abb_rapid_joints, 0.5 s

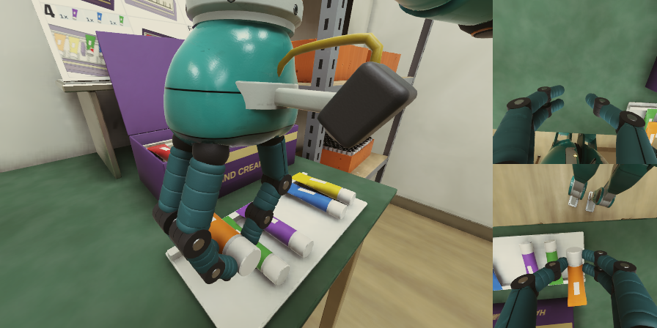R joints 79 50 -63 131 85 -92 -12, 307 -83 87, -2 7 -100, -31 95 7, 18, tips 0 -18 145, 12 17 146, -12 17 146. L joints 86 64 -63 112 -85 94 -4, 419 183 145, -1 0 -100, 32 -95 0, 31, tips 0 25 145, 12 -24 146, -12 -24 146. Torso joints 478. Base. Head -25 25. Camera 191 -39 214, 82 -38 -42, -42 -91 0
T_ROB_R: MoveAbsJ [78.8,50.1,-63.4,131.0,85.4,-91.6,-12.4], vmax, fine, tool0;
T_ROB_R: g_MoveTo 17.8;
T_ROB_R: Set_thumb [0.0,-17.7,145.0];
T_ROB_R: Set_index [11.5,17.0,146.5];
T_ROB_R: Set_middle [-11.5,17.4,146.1];
T_ROB_L: MoveAbsJ [85.6,63.9,-62.9,112.5,-84.6,93.9,-4.0], vmax, fine, tool0;
T_ROB_L: g_MoveTo 31.5;
T_ROB_L: Set_thumb [0.0,24.8,145.1];
T_ROB_L: Set_index [11.5,-23.7,146.4];
T_ROB_L: Set_middle [-11.5,-23.9,146.4];
Set_torso [478.0];
Set_base [0.0,0.0,0.0];
Set_head [-25.1,25.1];

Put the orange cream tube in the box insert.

T_ROB_R: MoveAbsJ [83.8,51.1,-59.1,116.5,92.2,-95.0,-25.8], vmax, fine, tool0;
T_ROB_R: g_MoveTo 3.3;
T_ROB_R: Set_thumb [0.0,3.0,136.0];
T_ROB_R: Set_index [11.5,1.0,140.2];
T_ROB_R: Set_middle [-11.5,1.6,140.2];
T_ROB_L: g_MoveTo 31.7;
T_ROB_L: Set_thumb [0.0,24.9,145.1];
T_ROB_L: Set_index [11.5,-23.9,146.1];
T_ROB_L: Set_middle [-11.5,-24.0,146.4];
Set_base [0.1,-0.1,0.0];
Set_head [-25.0,25.1];
